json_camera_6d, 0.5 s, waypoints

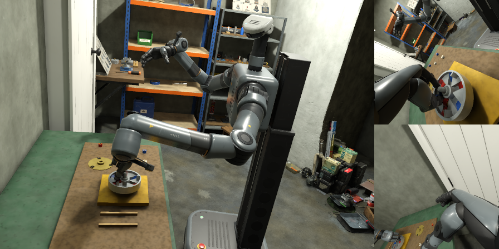R -154 -308 1462, -7 71 -71, -100 -9 1, 96, tips 17 -13 122, 29 106 124, 6 107 125, -18 107 121. L -228 165 1015, -44 78 46, -8 47 -88, 3, tips 15 -32 123, 25 -61 125, 6 -44 70, -13 -40 62. Camera 648, 13 -91 -38
{"right": {"position": [-0.154, -0.308, 1.462], "rotation": [0.058, -0.703, -0.709, -0.996, -0.088, 0.006], "gripper": 0.096, "thumb": [0.017, -0.013, 0.122], "index": [0.029, 0.106, 0.124], "middle": [0.006, 0.107, 0.125], "ring": [-0.018, 0.107, 0.121]}, "left": {"position": [-0.228, 0.165, 1.015], "rotation": [0.896, 0.422, 0.143, -0.082, 0.471, -0.879], "gripper": 0.003, "thumb": [0.015, -0.032, 0.123], "index": [0.025, -0.061, 0.125], "middle": [0.006, -0.044, 0.070], "ring": [-0.013, -0.040, 0.062]}}

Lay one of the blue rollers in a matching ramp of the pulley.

{"right": {"position": [-0.154, -0.308, 1.462], "rotation": [0.058, -0.703, -0.709, -0.996, -0.088, 0.005], "gripper": 0.096, "thumb": [0.017, -0.013, 0.122], "index": [0.029, 0.106, 0.124], "middle": [0.006, 0.107, 0.125], "ring": [-0.018, 0.107, 0.121]}, "left": {"position": [-0.228, 0.165, 1.014], "rotation": [0.895, 0.421, 0.143, -0.081, 0.471, -0.878], "gripper": 0.011, "thumb": [0.016, -0.027, 0.123], "index": [0.025, -0.065, 0.125], "middle": [0.006, -0.044, 0.070], "ring": [-0.013, -0.040, 0.062]}}
